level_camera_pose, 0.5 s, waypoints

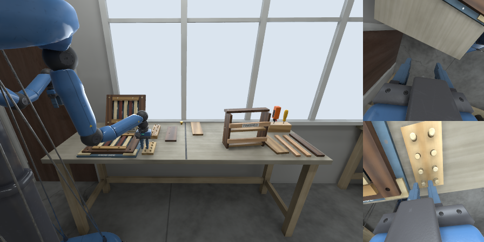R -252 594 976, 0 100 0, 100 0 0, 24. L -924 357 1187, 0 100 6, 23 6 -97, 63. Base. Camera 648, 0 38 92, 100 0 0
R437649494500600500600500500024 L269589547500600506523506403063 B500500500

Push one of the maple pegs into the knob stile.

R437652494501600500600499500024
